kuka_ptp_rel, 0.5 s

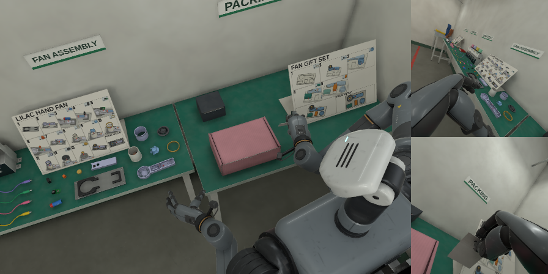R joints 65 65 -115 121 -17 -99 136, 538 -239 968, 62 -30 -73, 66 -31 69, 0, tips 18 42 122, 24 55 124, 6 57 124, -14 43 57. L joints -30 31 -24 124 -54 -45 153, 466 253 952, 83 -34 -44, -38 -92 -1, 96, tips 17 13 122, 29 -106 123, 6 -107 125, -18 -107 121. Torso joints 723. Base. Camera -56 314 2004, 55 -18 -81, -44 -89 -10

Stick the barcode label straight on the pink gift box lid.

R: PTP_REL {A1 1.27, A2 -17.67, A3 0.19, A4 -16.03, A5 -6.18, A6 -0.18, A7 -0.53}
R: SET_thumb({thumb_x 0.0, thumb_y 0.9, thumb_z -0.1})
L: PTP_REL {A1 0.07, A2 0.01, A3 0.00, A4 0.00, A5 0.10, A6 -0.04, A7 -0.08}
